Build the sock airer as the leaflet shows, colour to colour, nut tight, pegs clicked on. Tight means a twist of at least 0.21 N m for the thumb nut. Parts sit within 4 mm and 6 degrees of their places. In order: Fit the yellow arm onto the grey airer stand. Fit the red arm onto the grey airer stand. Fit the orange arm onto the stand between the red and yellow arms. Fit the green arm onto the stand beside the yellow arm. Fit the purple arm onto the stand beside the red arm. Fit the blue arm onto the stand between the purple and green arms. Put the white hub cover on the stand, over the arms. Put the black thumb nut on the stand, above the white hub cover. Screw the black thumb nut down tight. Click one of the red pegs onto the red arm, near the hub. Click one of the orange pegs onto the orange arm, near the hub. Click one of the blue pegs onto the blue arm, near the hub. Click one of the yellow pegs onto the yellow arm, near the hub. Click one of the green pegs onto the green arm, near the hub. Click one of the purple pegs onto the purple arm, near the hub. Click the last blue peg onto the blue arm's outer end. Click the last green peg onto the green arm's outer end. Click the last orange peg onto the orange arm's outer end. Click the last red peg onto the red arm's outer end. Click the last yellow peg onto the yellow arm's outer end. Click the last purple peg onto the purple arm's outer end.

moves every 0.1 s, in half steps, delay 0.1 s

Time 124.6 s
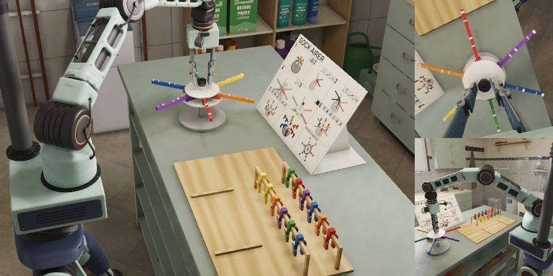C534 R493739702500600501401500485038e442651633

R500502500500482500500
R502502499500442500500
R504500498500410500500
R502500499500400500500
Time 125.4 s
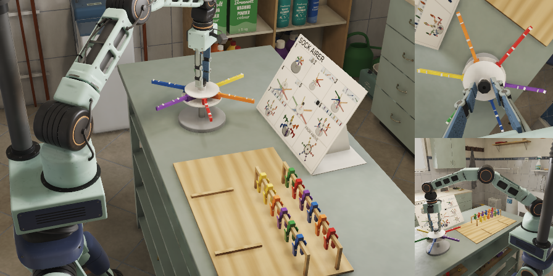C534 R493739701500600500466500406038e446651630

R500500500501396502500
R498500501503396501500
R498500501503396501500
R500498500500398500500
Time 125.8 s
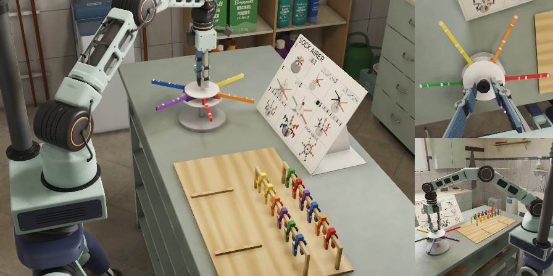C534 R493739701500600500542500409038e450650628

R500500500500396500500
R498500501500396500500
R500500500500396500500
R500500500501396502500
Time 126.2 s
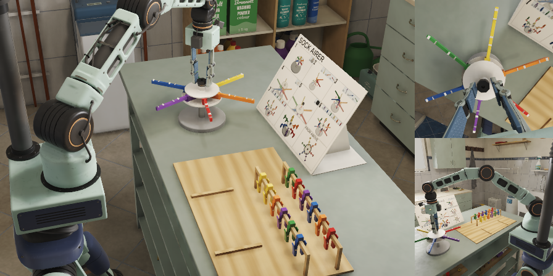C534 R493739701500600500590500457038e454650626

R500500500501396502500
R500500500502398499500
R500500500502396499500
R498500501500396500500
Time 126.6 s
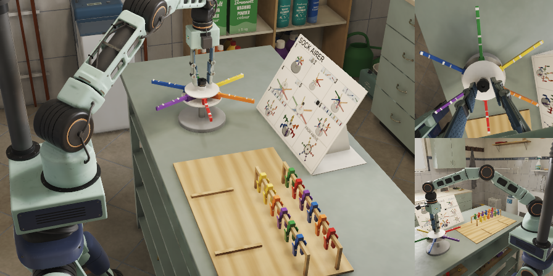C534 R494739701501600500590499543038e457651624

R500500500500398500500
R500500500501398502500
R500500500501398502500
R501500502502394499500
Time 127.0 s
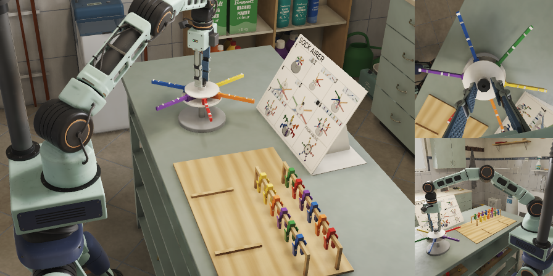C534 R494739701500600500535500594038e461652622

R500500500502410499500
R499500498500452500500
hold
hold
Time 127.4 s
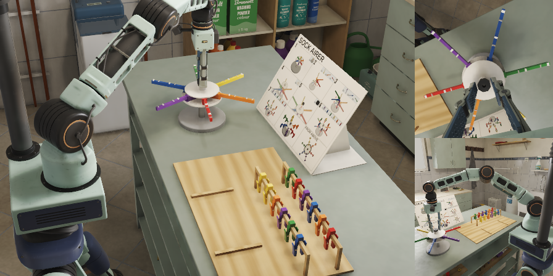C534 R494739701500600500484500599038e464653620

R500500500500500500462
hold
hold
hold
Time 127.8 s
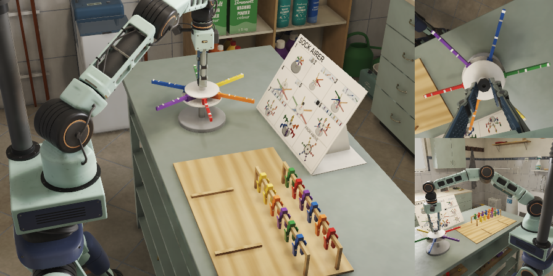C534 R494739701500600500484500599029e464653620

R500500500
hold
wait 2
R500500500500544500500
R500500500500588500500
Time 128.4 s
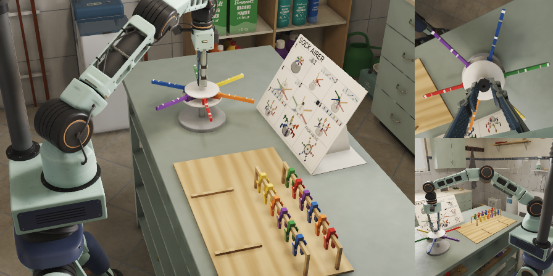C534 R494739701500600500489500599029e464653621

R500500500500602500500
R500500500498602501500
R500500500498604501500
R501500502498604501500
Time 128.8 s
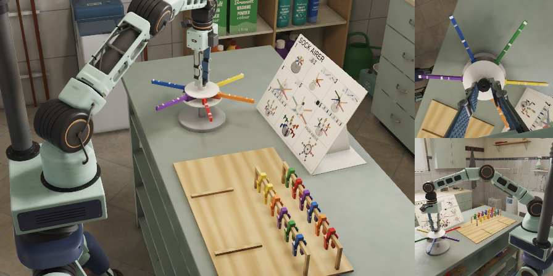C534 R493739701500600500561500579029e461652622

R501500502497604499500
R501500502497602499500
R503500501498604501500
R503502501498606501500
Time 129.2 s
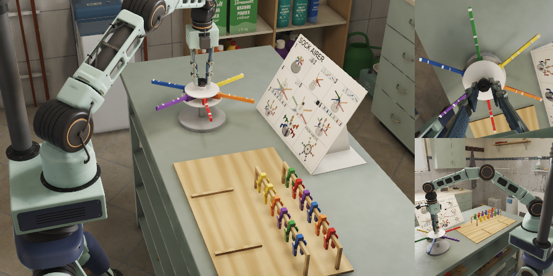C534 R493739701500600500599500513029e457650624

R503502501498604501500
R503502501498604501500
R503502501498604501500
R504502500498602501500
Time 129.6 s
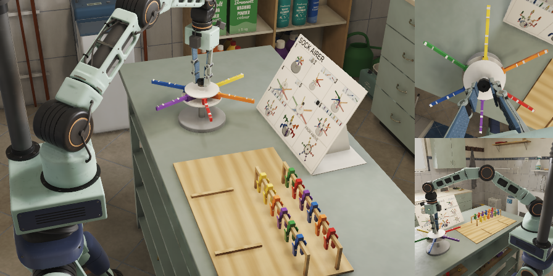C534 R493739701500600500579500439029e453650626

R504502500497604499500
R504502500497604499500
R504502500499602498500
R506502499499604498500
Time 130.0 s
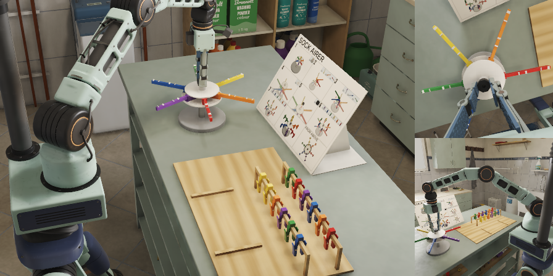C534 R493739702499600500513500401029e450650628

R506502499497606499500
R506502499497604499500
R506502499497604499500
R506502499497604499500
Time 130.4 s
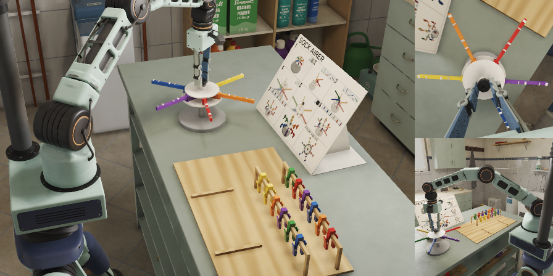C534 R493739702499600501439500421029e446650630

R506502499497604499500
R505502497496598500500
R505502497496560500500
R505502497497520499500
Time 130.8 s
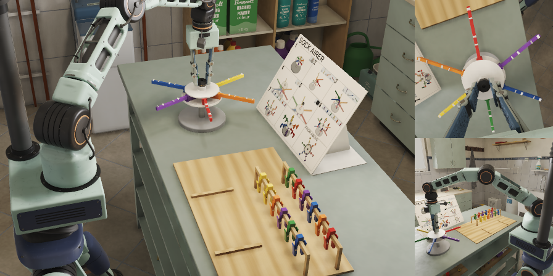C534 R493739702500600501403500476029e442651632

hold
hold
R500500500500500500500
hold
hold
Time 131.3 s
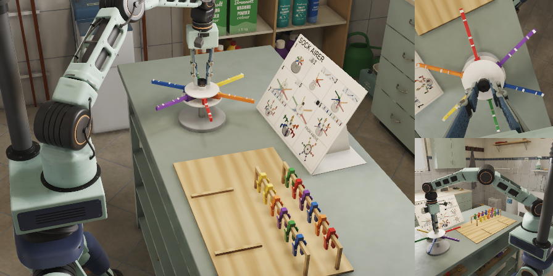C534 R493739702500600501401500485029e442651632

hold
R502500499500500500514
R500500500500500500509
hold
hold
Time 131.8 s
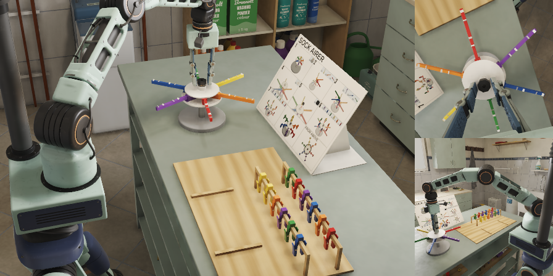C534 R493739702500600501401500485038e442651632

R500500500500496500500
R502502499498464501500
R505502497498422501500
R504502498500402500500
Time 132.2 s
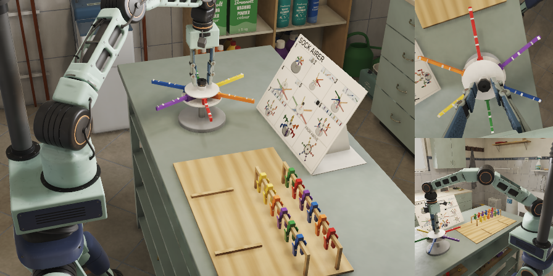C534 R493740702499600500406499466038e443651632

R502498499502398499500
R498498501502398499500
R500500500500396500500
R500500500501398502500
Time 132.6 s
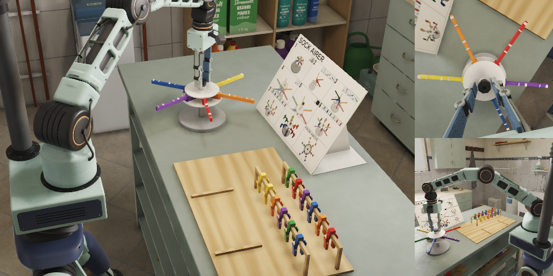C534 R493740702500600500457500410038e446650630

R500500500501398502500
R500500500501396502500
R498500501500398500500
R500500500502396499500
